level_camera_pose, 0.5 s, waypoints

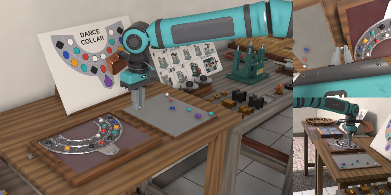R -22 547 1100, 0 100 1, -73 0 -69, 12. Camera 1450, 0 43 90, 100 -1 0
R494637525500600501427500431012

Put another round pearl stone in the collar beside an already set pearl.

R466639500500600500427500431000
